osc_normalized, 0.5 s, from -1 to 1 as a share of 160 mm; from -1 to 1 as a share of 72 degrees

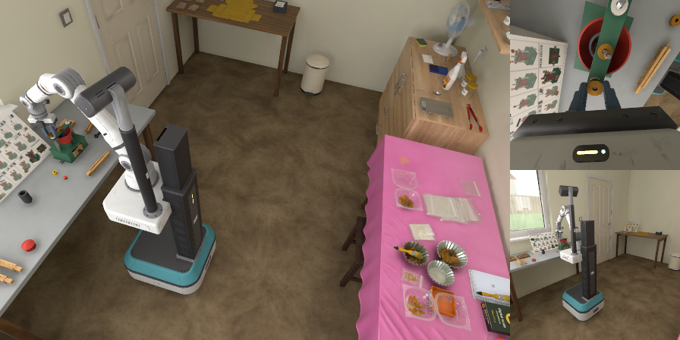R 607 -78 197, 0 0 -100, -94 -35 0, 27. Base. Camera -667 831 1441, 12 -63 -77, -96 -27 7

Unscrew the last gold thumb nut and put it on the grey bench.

[0.001, 0.000, 0.005, 0.004, 0.003, 0.476, 1.00, 0.000, 0.000, 0.000]
